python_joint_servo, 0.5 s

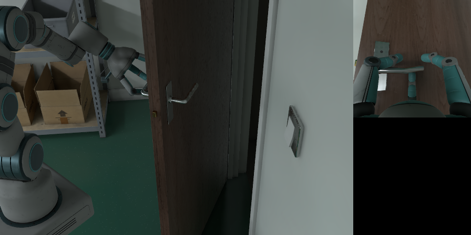R joints -31 -11 44 97 -60 62 61, 578 49 1010, 45 -62 -64, 89 25 39, 57, tips 0 -39 179, 33 19 179, -33 19 179. Camera -325 -902 1809, 59 56 -59, 66 -75 -4
arm.servo_j([-0.550, -0.187, 0.772, 1.694, -1.043, 1.084, 1.072])
arm.gripper.move(0.057)
arm.move_thumb(0.000, -0.039, 0.179)
arm.move_index(0.033, 0.019, 0.179)
arm.move_middle(-0.033, 0.019, 0.179)

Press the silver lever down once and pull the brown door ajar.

arm.servo_j([-0.614, -0.213, 0.738, 1.696, -0.990, 1.160, 1.046])
arm.move_thumb(0.000, -0.038, 0.179)
arm.move_middle(-0.032, 0.019, 0.179)
